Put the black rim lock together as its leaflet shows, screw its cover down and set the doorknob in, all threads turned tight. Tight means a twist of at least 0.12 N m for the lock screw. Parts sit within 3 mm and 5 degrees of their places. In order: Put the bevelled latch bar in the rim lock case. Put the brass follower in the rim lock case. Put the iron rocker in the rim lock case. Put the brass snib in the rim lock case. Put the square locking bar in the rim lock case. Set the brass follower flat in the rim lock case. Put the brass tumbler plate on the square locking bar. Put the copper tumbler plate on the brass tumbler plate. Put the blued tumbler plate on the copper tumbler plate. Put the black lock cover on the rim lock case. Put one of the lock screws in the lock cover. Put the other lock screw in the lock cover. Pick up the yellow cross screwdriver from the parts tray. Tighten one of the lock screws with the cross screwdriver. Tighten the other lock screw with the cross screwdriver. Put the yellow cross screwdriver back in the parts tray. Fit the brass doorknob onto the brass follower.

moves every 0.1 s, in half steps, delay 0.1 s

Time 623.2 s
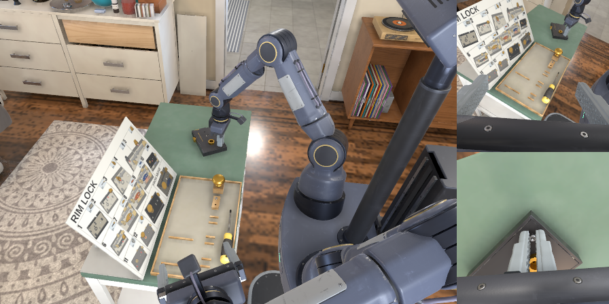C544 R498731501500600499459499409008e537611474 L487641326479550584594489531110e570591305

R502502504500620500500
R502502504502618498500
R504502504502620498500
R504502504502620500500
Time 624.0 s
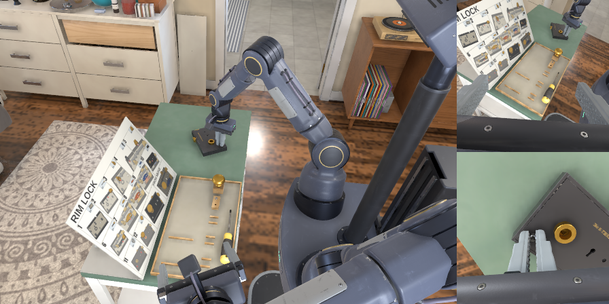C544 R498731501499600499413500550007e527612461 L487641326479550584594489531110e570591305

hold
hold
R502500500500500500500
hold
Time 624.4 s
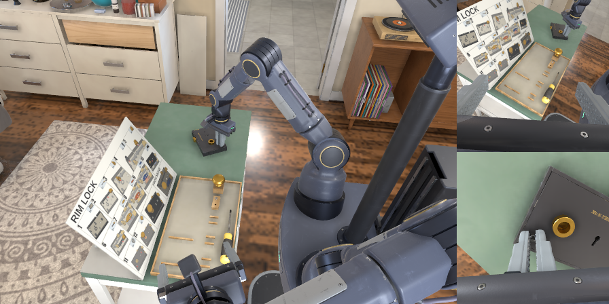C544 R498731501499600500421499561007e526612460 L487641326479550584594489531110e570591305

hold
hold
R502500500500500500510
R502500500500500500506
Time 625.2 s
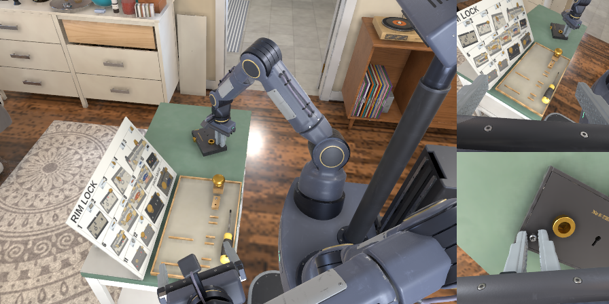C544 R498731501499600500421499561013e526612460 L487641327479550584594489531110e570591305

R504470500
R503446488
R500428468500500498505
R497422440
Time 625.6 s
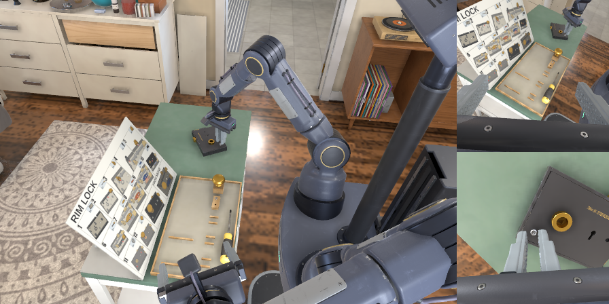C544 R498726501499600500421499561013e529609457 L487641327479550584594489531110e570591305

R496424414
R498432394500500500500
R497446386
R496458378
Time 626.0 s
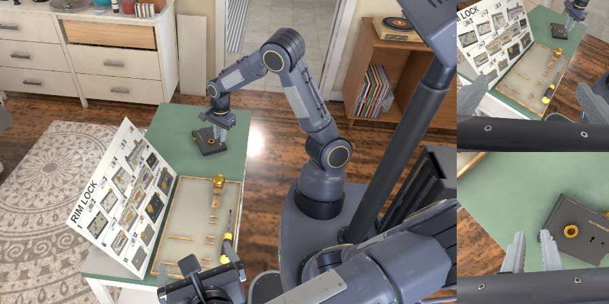C544 R497710485500600500421500561018e539598445 L487641326479550584594489531110e570591305

R496468378
R496478374
R496486374
R496502374
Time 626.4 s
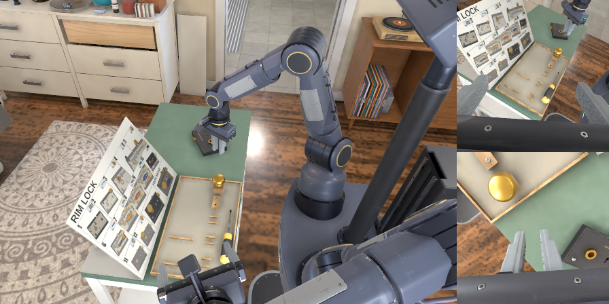C544 R496703459500600500421500561018e548593432 L487641326479550584594489531110e570591305

R496518378
R497552404
R499586442
R501596476
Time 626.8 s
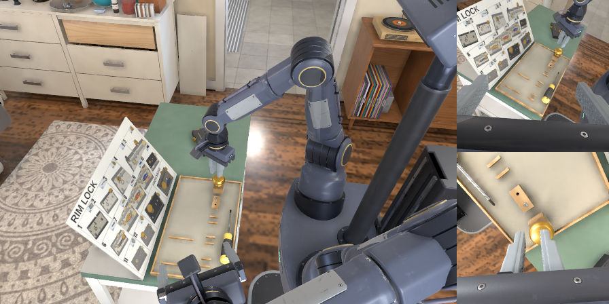C544 R494707435500600501421500561018e548594419 L487641326479550584594489531110e570591305

R501582494
R502556502
R502534502
R502516502
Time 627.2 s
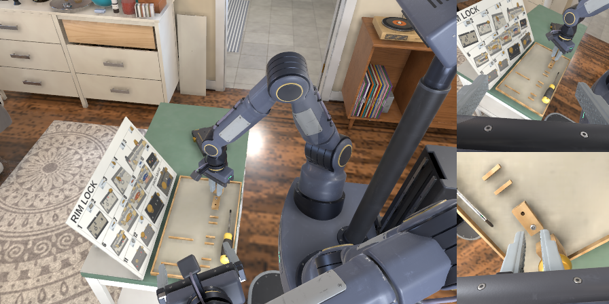C544 R494724432500600500421500561018e536601416 L486641326479550584594489531110e570591305

R502506502
hold
hold
hold
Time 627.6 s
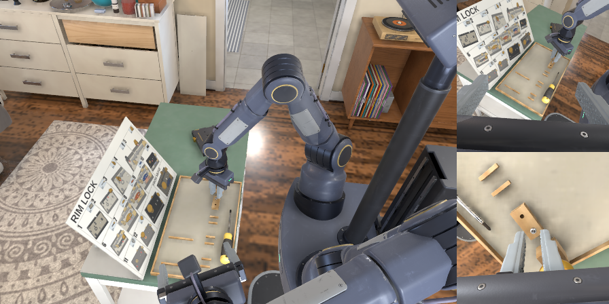C544 R494727432500600500421500561018e534602417 L487641326479550584594489531110e570591305

hold
hold
R502500504
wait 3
R502510502
R502520502
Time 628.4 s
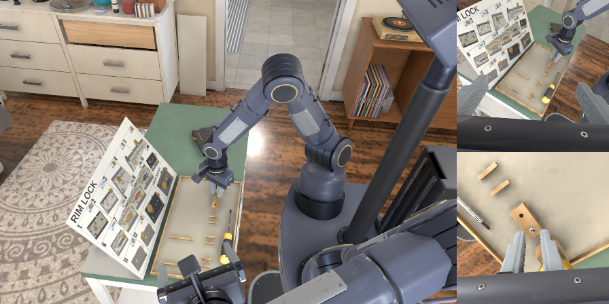C544 R494727432500600500421500561018e534602417 L487641326479550584594489531110e570591305

R504524502
R502520500
R502516500
R500510502
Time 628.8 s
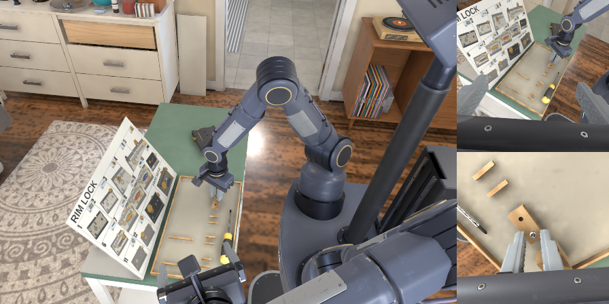C544 R495731432500600500421500561018e530604418 L487641326479550584594489531110e570591305

R502504502
hold
hold
R502500502500500500482
hold
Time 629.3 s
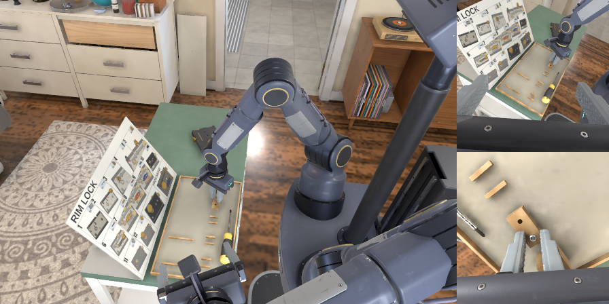C544 R495733432500600500421500561018e529605418 L487641326479550584594489531110e570591305

hold
R502498500
hold
hold
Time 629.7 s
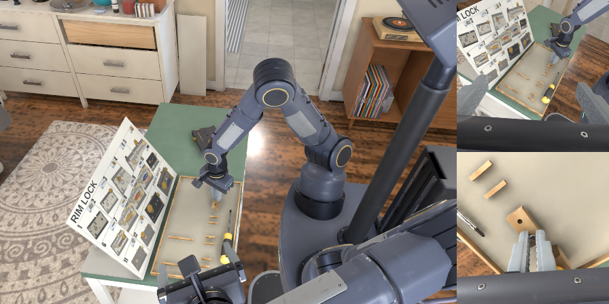C544 R495733432500600500421500561008e529605418 L487641326479550584594489531110e570591305

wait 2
R502488502
R502476502
R502456502
R502436504
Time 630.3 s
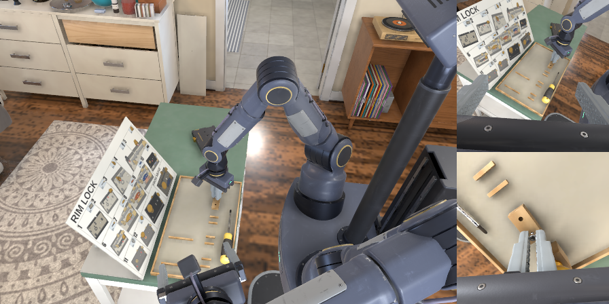C544 R495729432500600500421500561008e531604418 L487641326479550584594489531110e570591305

R501410510500492500500
R497396525500478500500
R490414557500446500500
R486442592500414500500
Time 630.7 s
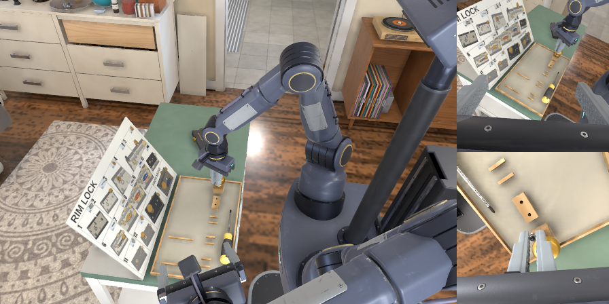C544 R494711435499600500415500552008e543596419 L487641326479550584594489531110e570591305

R483472615500396500500
R483486617500394500500
R483494615502394500500
R484500612502394500500
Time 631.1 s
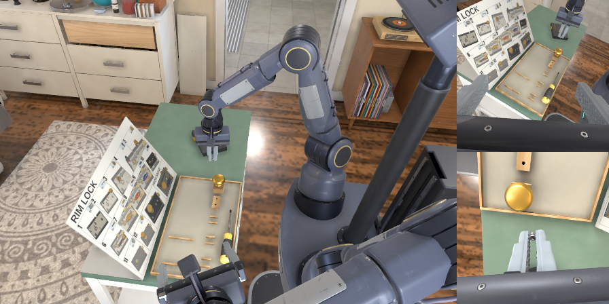C544 R490706460500600500403500475008e545595442 L487641327479550584594489531110e570591305

R482504613500394500500
R482508613500394502500
R483514615500392502500
R484518610500396502500
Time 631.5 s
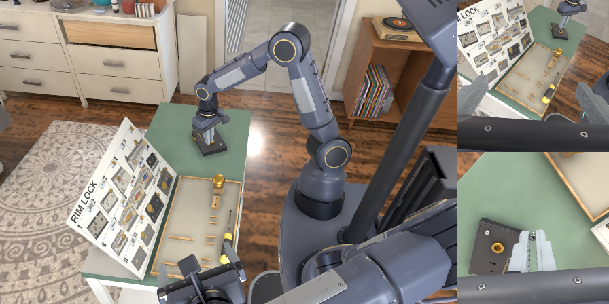C544 R487707481500600500440500420007e543598454 L487641326479550584594489531110e570591305

R484524610500396500500
R482528611500394500500
R482536611500394502500
R484544608500396502500
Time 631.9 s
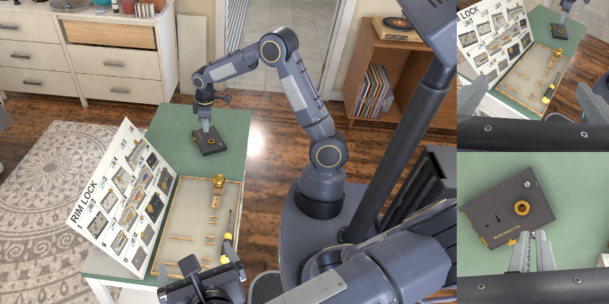C544 R483712503501600499509499400007e538607468 L487641327479550584594489531110e570591305

R488552592502412502500
R490554570502432502500
R494546539502460502500
R498540518500480500500
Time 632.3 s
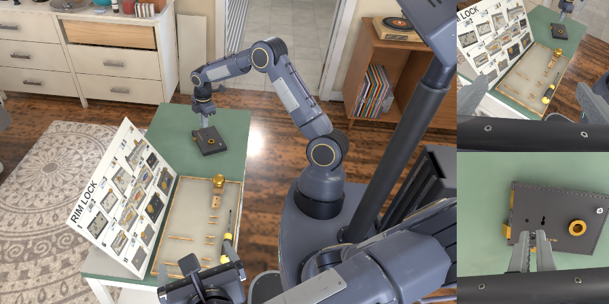C544 R480723521500600500561500421007e534620481 L487641327479550584594489531110e570591305

R498526504500494502500
R500516498
hold
hold
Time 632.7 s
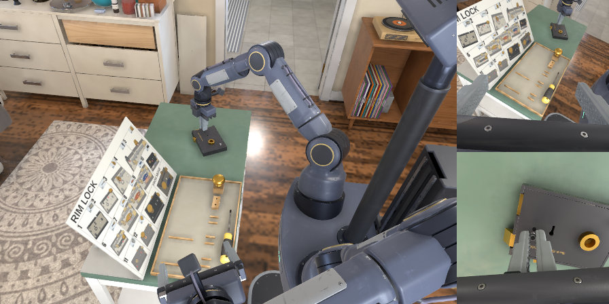C544 R480728522499600500565500424007e532625484 L487641327479550584594489531110e570591305

R502498500
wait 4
R502498498
hold
R502498498
hold
hold
hold
R506498499500498500500
R506502501
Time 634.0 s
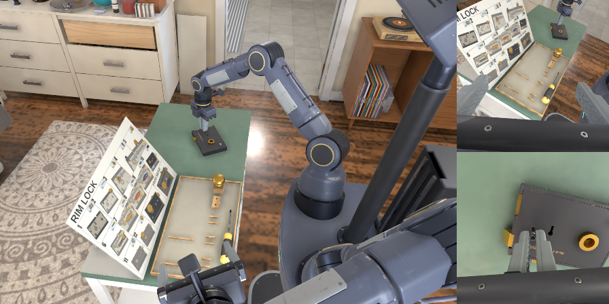C544 R480728522500600500565500424007e532624484 L487641327479550584594489531110e570591305

R504506502
R502506500
R502504498
R502506500
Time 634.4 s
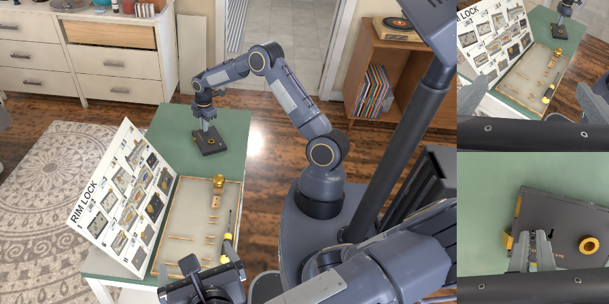C544 R480729522500600500565500424007e532625485 L487641327479550584594489531110e570591305

R502508500
R502508500
R502506498
hold
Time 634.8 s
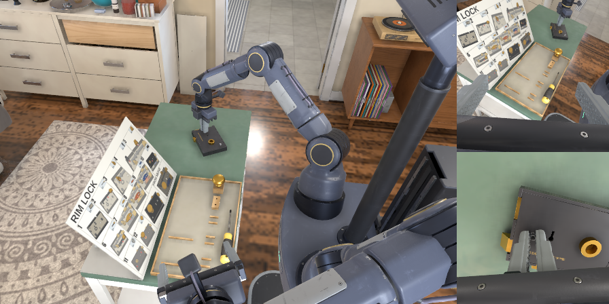C544 R480731522500600500565500424007e532626485 L487641327479550584594489531110e570591305

R502498500
R502498498
hold
hold
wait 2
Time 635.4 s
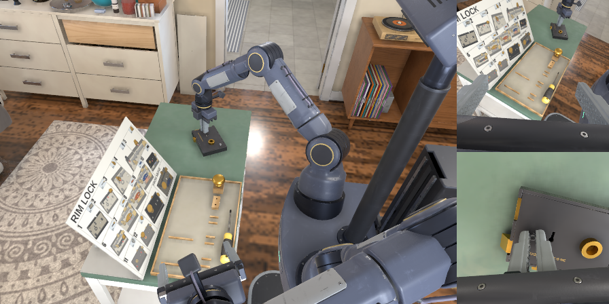C544 R480731522500600500565500424007e532626485 L487641327479550584594489531110e570591305

R502498498500546500500
R502498498500594500500
R502498498500616500500
R502498498500618498500
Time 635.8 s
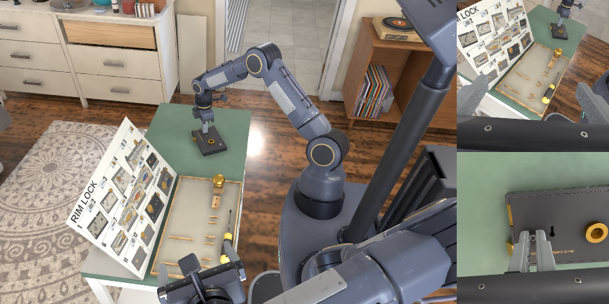C544 R480731522499600500529500404007e530625483 L487641327479550584594489531110e570591305

R502498498500618498500
R502498498500620500500
R502498500500620500500
R502498500500618500500
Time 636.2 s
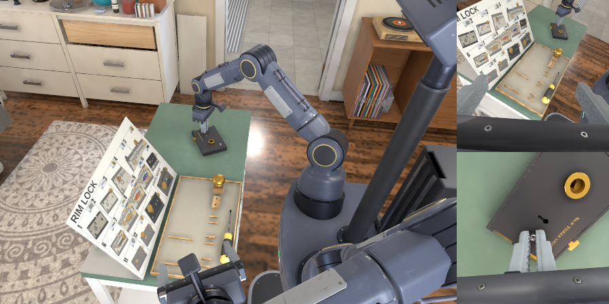C544 R480731522500600500449500414007e526625478 L487641327479550584594489531110e570591305

R502498500500618500500
R502498498500618500500
R502498498500620500500
R502498498500618500500
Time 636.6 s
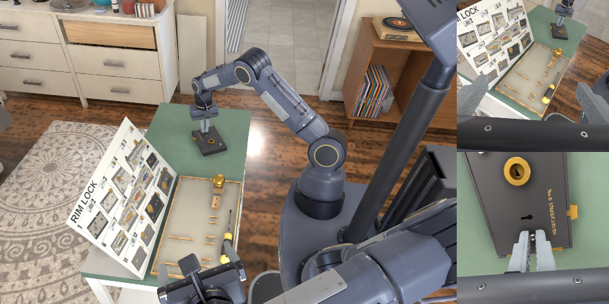C544 R481731522500600500402500481007e521626474 L487641327479550584594489531110e570591305

R502498498500616500500e473512471
R502498498500608500500
R502498498500572500500
hold
